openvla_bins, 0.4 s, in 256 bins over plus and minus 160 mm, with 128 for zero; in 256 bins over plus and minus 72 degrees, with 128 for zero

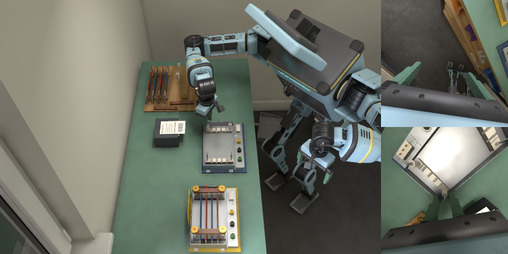R 77 -31 1801, 6 65 75, -53 66 -53, 26. L 452 160 1462, 7 64 76, -65 -55 53, 110. Base. Camera 1445, -7 -65 -76

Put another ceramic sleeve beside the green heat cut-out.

108 77 138 129 137 139 71 128 128 128 128 128 128 255 128 128 128
